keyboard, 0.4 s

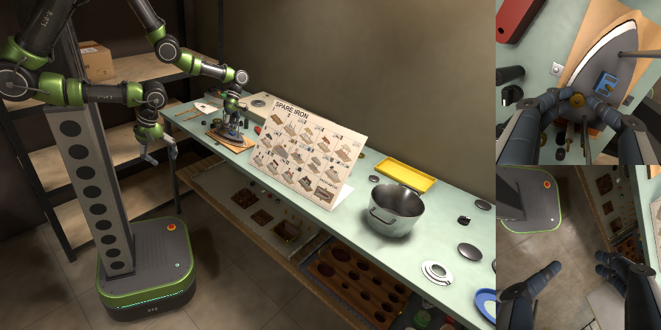R -270 611 871, 29 95 10, 89 -31 33, 49, tips 0 -34 146, 12 32 147, -12 32 147. L -49 721 1316, 1 100 0, -47 1 -88, 18, tips 0 19 144, 12 -16 146, -12 -17 146. Base. Camera 775, 3 59 81, 100 -4 0

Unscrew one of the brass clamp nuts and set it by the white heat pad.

L> a1 r1 w1 e35 x4 thumb 0 -2 1 index 0 3 0 middle 0 -1 0
